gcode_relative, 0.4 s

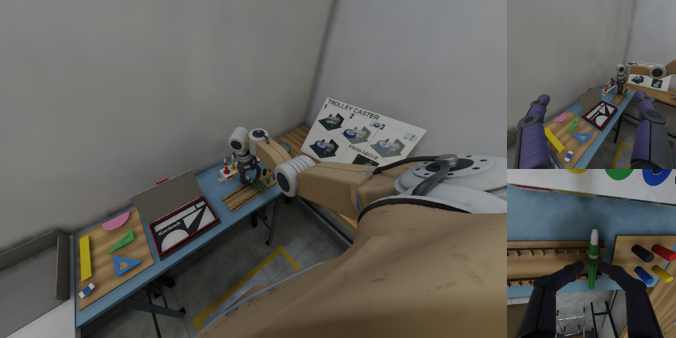R 477 -340 909, -12 -16 -98, 5 -99 15, 20, tips 0 -18 146, 0 19 147. L 329 311 1227, 62 -78 -7, -78 -62 8, 126, tips 0 75 146, 0 -74 147. Base. Head -37 46. Camera 80 -47 1499, 56 -42 -72, -60 -80 0

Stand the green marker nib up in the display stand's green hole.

T1 G91 G1 X-0.3 Y-2.5 Z-10.9 A-0.2 B0.9 C-0.1 S9.6
T1 M100 (thumb) 0.0 5.5 0.1
T1 M100 (index) 0.0 -5.0 0.1
